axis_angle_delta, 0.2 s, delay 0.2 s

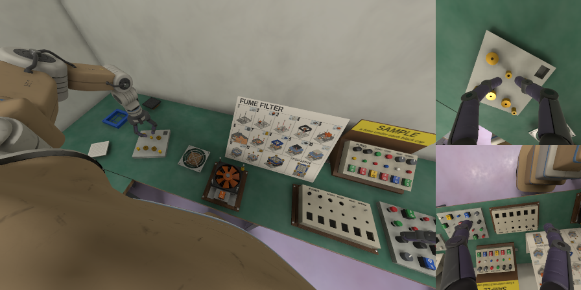R 271 -363 313, 0 0 -100, 0 100 0, 126, tips 0 -74 146, 0 74 147. L 335 579 60, 0 -1 -100, 86 -51 0, 22, tips 0 19 146, 0 -19 146. Base. Head 28 55. Camera 80 35 646, 50 27 -82, 47 -88 0

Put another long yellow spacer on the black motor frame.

right position: 0.0 0.0 0.0; rotation: 1.00 0.03 0.03 0.1; index: 0.0 0.0 0.0
left position: 0.1 0.0 -2.0; rotation: 0.98 -0.18 -0.01 0.6; gripper: 1.3; thumb: 0.0 -0.5 0.0; index: 0.0 0.5 0.0
base: 0.0 0.0 0.0
